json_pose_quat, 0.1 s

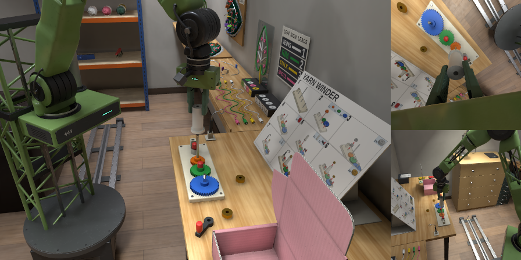R 720 0 190, 0 0 -100, -98 -18 0, 29. Base. Camera 1128 -697 580, -45 75 -48, 86 51 0
{"arm": {"position": [0.720, 0.000, 0.190], "rotation": [0.000, 0.767, -0.641, -0.002], "gripper": 0.029}, "base": [0.000, 0.000, 0.000]}

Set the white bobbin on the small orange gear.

{"arm": {"position": [0.719, 0.001, 0.180], "gripper": 0.019}}
